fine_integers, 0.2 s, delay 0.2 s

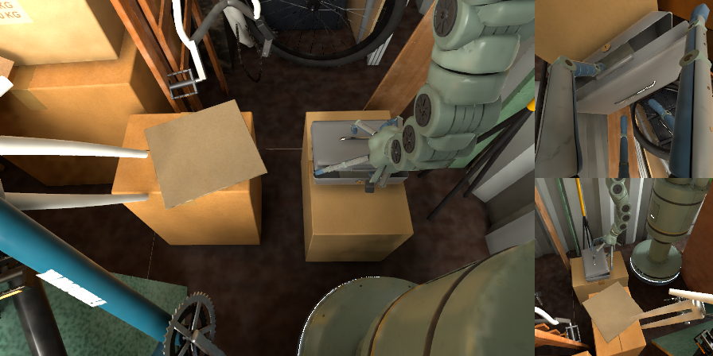R 495 36 440, 53 2 -85, 85 8 53, 106, tips 0 -61 192, 137 -44 167, 34 47 191, -34 47 191, -137 -44 167. Camera 56 262 1162, 45 4 -89, 1 -100 -4
49455,3622,43986,18269,19813,5401,10560,0,-6144,19151,13684,-4446,16703,3395,4673,19107,-3397,4675,19107,-13661,-4439,16724

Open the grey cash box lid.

53253,4309,49742,17570,21913,4185,10028,0,-5290,19157,13891,-4551,16472,3403,4695,19108,-3403,4696,19108,-13884,-4549,16479
